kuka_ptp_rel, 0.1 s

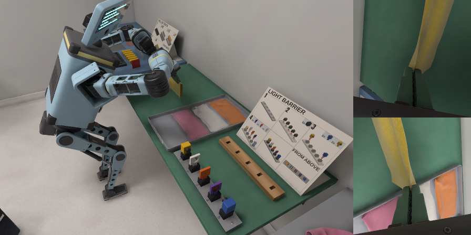R joints 142 52 -101 123 -106 79 -17, 529 -219 172, 51 -1 -86, 86 1 51, 2. L joints 130 13 -87 104 -112 94 2, 528 -9 171, 52 1 -85, -85 -2 -52, 2. Torso joints 348. Base. Camera -5 -1281 830, 35 70 -62, 89 -45 0

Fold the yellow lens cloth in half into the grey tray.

R: PTP_REL {A1 -0.29, A2 1.33, A3 -0.03, A4 0.00, A5 -0.88, A6 -0.81, A7 -1.00}
R: GRIP(0.3)
L: PTP_REL {A1 -0.01, A2 -1.30, A3 -0.27, A4 -1.44, A5 -0.65, A6 -0.23, A7 -0.05}
L: GRIP(0.7)
